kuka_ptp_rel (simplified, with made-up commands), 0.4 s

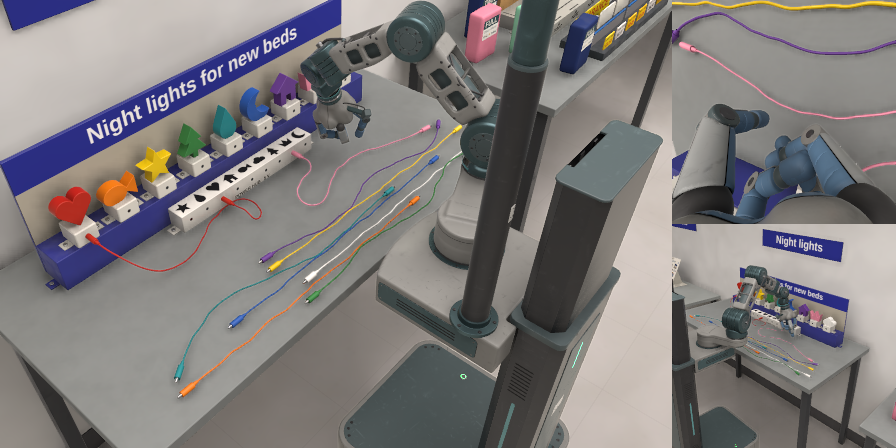R joints 69 -84 37 94 31 50 -62, 540 -167 60, 2 -34 -94, 60 76 -26, 18, tips 0 -39 157, -16 0 127, 0 -2 144, 22 0 96. Torso joints 575. Base. Camera -391 924 1056, 49 -56 -67, -75 -66 0

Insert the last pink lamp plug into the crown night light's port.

PTP_REL {A1 -1.84, A2 6.51, A3 2.90, A4 -2.28, A5 6.83, A6 3.48, A7 4.89}
GRIP(3.4)
